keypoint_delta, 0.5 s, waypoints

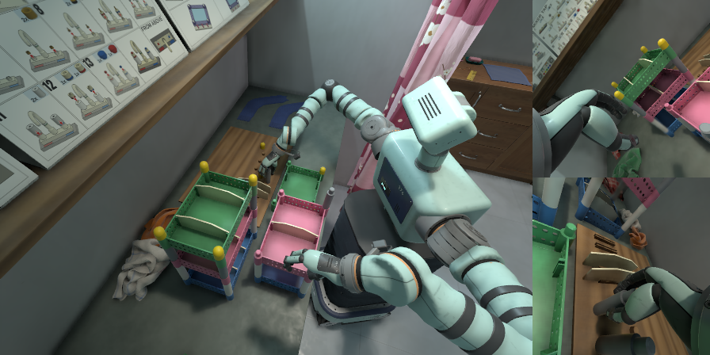R 35 865 766, 0 100 0, -89 0 -45, 24, tips 13 21 105, 20 58 106, 6 59 105. L 93 546 204, -28 96 8, 90 29 -34, 38, tips 12 -14 104, 20 -65 105, 6 -65 105. Base. Camera 935, 2 76 65, 100 -3 0

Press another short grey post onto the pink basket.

R500499500483500491518500510t500508498i499493499m500494499 L500500500504501498496499501t500500500i500500500m500500500 B500500500
